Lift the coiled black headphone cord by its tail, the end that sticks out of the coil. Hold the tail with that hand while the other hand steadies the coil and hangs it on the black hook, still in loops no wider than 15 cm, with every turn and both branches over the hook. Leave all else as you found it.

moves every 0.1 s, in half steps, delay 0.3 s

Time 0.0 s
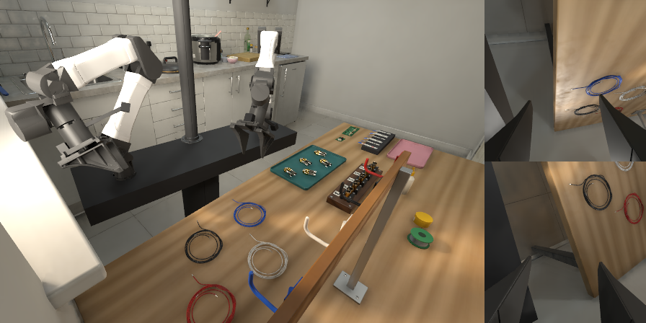C532 R428583379552582475522459412075 L511599434475577442586490450075

hold
R503500503497492503500 L498498493500496500500
R507500504495478506495 L498494482501492499495
R514500508488458513500 L496488463503482500500
R520502508481436521497 L493482445503472500497
R522504506476420527500 L493480434506464500500
R523506499470412530497 L491480430506458500497
R521510489467408530500 L490482428506456500500
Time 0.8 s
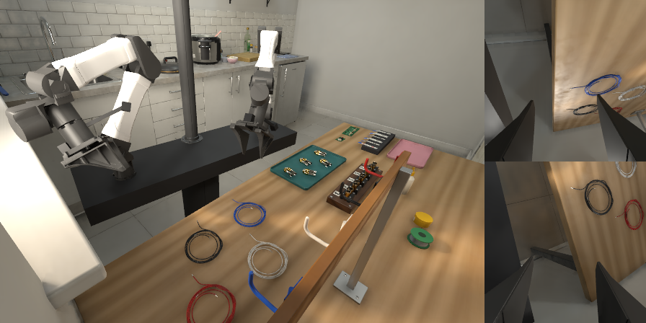C532 R430582379553582478529458414070 L510599432476578442587490451070

R519514479466406528497 L487486428504454498497
R520518467464406527500 L485490427504452498500
R522522455463404526497 L484494428501452499497
R526524445461404524500 L483496427501452499500
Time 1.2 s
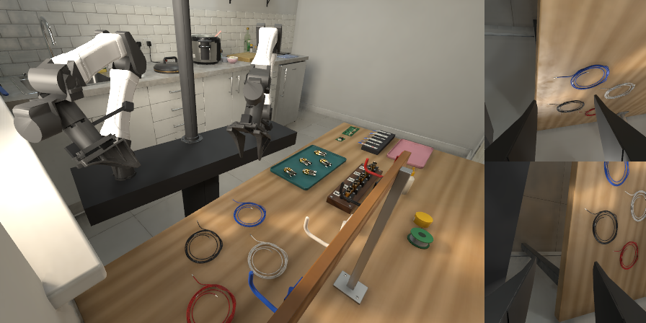C532 R434582381552585490561455435064 L508595422482578440592491461064

R528528436461402522497 L483500430499452499497
R531530431461400519500 L481502429497452500500
R532534424463398517497 L481504429496452499497
R535536418462396514500 L480506427493452499500
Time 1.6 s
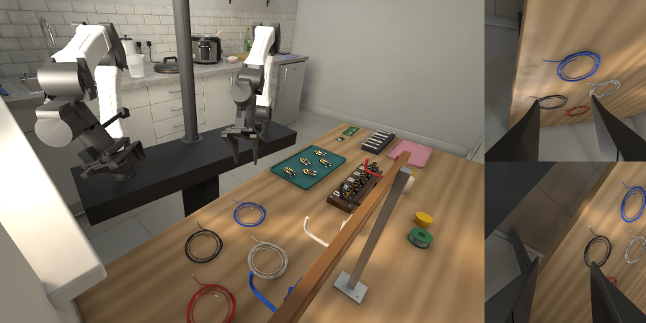C532 R439584378544590503589457483058 L503593409495578438598491481058

R539540413462396514497 L478508426492454500497
R544540410464394513500 L476514432490454499500
R551538406464392513497 L473518435489456500497
R557538403465392511500 L469522439487456499500
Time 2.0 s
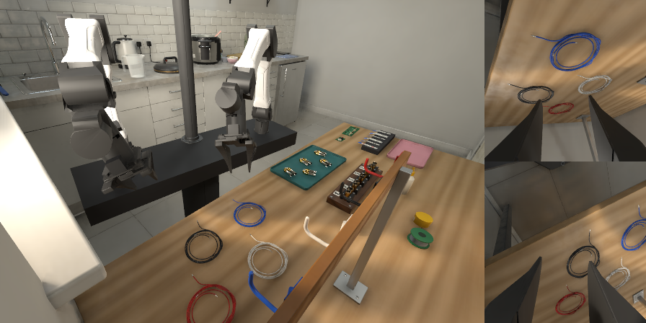C532 R446588370534594508588465531052 L499593397506577436600492500052

R562540405466390510497 L468522441486456501497
R568544411468390508500 L466522442483456501500
R574548419469390510497 L466524445482456502497
R579552426471392508500 L468528446480458501500
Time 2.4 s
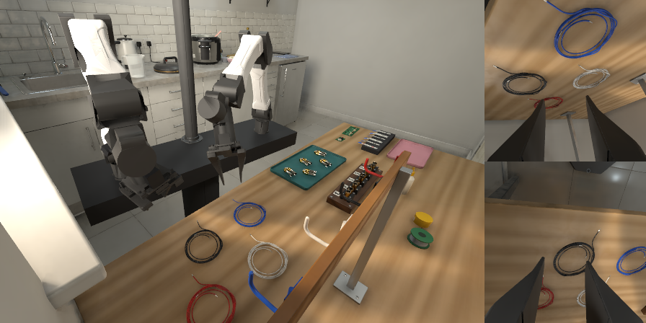C532 R454593358525596509564477573046 L493595386517573434598493518046

R582556431472398510500 L468534446480462501500
R574558437478416507500 L472542450484468499500
R561558445482440505500 L478550456487476499500
R541548456 L489544468
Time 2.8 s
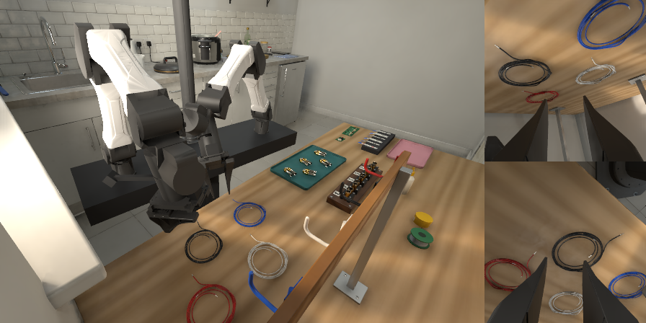C532 R466600348517598507521489597040 L486599376528568432594497535040

L498530482
R512514478493490499500 L502514489
hold
R504502490 L503502497499496499495
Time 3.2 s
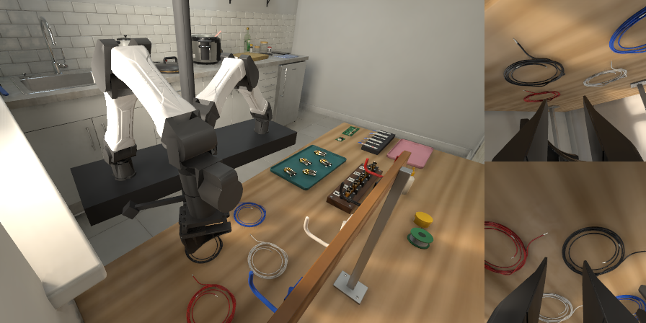C532 R476608341512599505487497599040 L481606369535564431589500545040

L497506497497494500500
R503502494 L487514496494494503491
L479528497492492506500
L466540496488490510495
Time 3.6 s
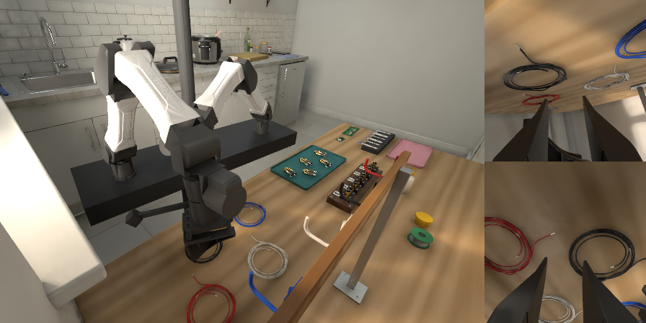C532 R477610339512599503484499599040 L481607368536563432588500547035

L461542492484488515500
L461538489484488515500
L470532486484490512500
L481530488486492509500
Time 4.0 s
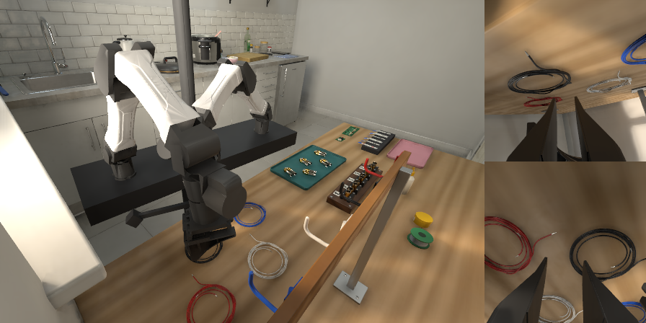C532 R477610339512599503483499599040 L478610368536563431588502548021

L491526489
L497524492
L497516492
hold
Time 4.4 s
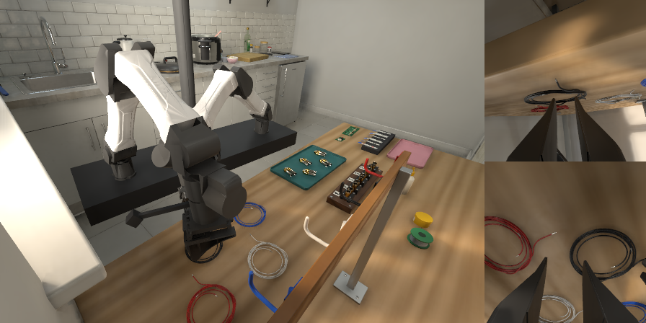C532 R477610339512599503483499599040 L474616368536562430586508551021

hold
hold
L498508496
L500508497
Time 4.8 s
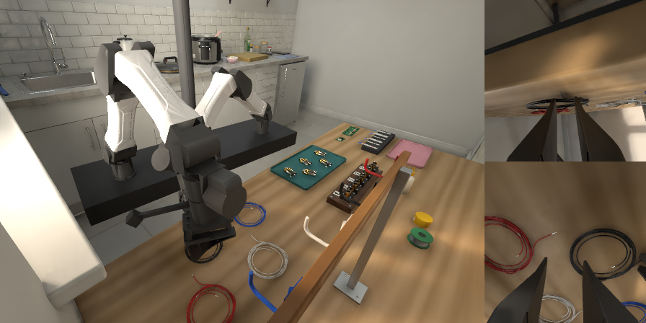C532 R477610339512599503483499599040 L473619368536560429585510552021

L501508499
hold
L500510500
L500510500500500506479
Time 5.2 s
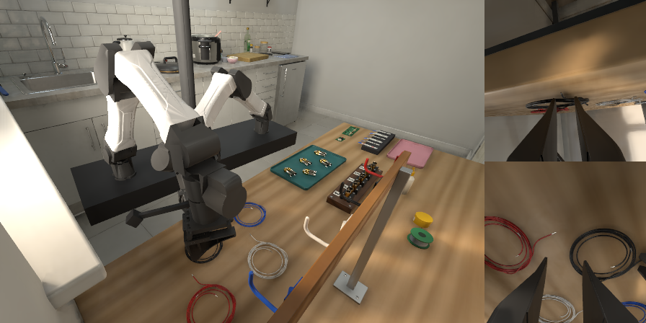C532 R477610339512599503483499599040 L473619368537559429585510552021

hold
hold
hold
L503512503
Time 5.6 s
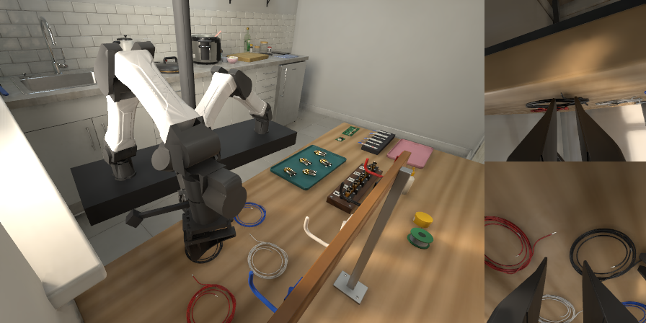C532 R477610339512599503483499599040 L473618367536559428585512552012

hold
L503514503
L503516503
hold
L503518503
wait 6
L503514503
L503504503501502501500
L506486503500506500500
L507462501499514499500
L511436500496522496500
L510412493491530495500
